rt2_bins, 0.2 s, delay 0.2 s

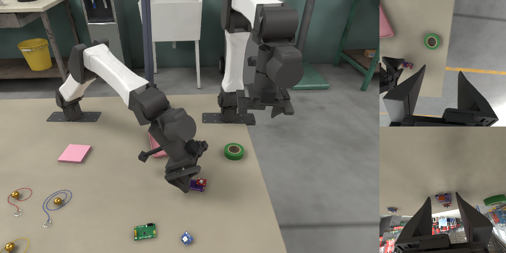R 390 163 14, 12 54 -83, -98 22 0, 57. L 284 352 172, 3 0 -100, 5 100 0, 75. Camera 875 205 564, -80 -5 -60, -5 100 -2

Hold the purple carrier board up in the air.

0 128 128 128 128 128 128 174 128 128 128 128 128 128 0
